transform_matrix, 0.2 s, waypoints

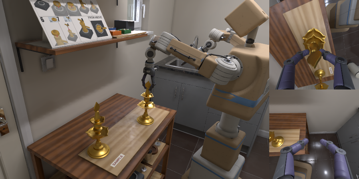R 469 -201 1178, 70 13 -71, 18 -98 0, 33, tips 0 -25 146, 0 24 146. L 488 195 1071, 0 0 -100, -100 4 0, 26, tips 0 22 146, 0 -21 146. Base. Camera -232 1071 1550, 63 -66 -40, -71 -71 4
right matrix: 0.696 0.178 0.696 0.469 0.127 -0.984 0.126 -0.201 0.707 0.001 -0.707 1.178; gripper: 0.033; thumb: 0.000 -0.025 0.146; index: 0.000 0.024 0.146
left matrix: -0.040 -0.999 -0.005 0.488 -0.999 0.040 0.002 0.195 -0.002 0.005 -1.000 1.071; gripper: 0.026; thumb: 0.000 0.022 0.146; index: 0.000 -0.021 0.146
base: 0.000 0.000 0.000

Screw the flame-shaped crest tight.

right matrix: 0.696 0.178 0.695 0.469 0.127 -0.984 0.126 -0.200 0.707 0.001 -0.708 1.178; thumb: 0.000 -0.025 0.145; index: 0.000 0.025 0.146
left matrix: -0.049 -0.999 -0.006 0.488 -0.999 0.049 0.002 0.195 -0.002 0.006 -1.000 1.071; gripper: 0.018; thumb: 0.000 0.018 0.146; index: 0.000 -0.016 0.147
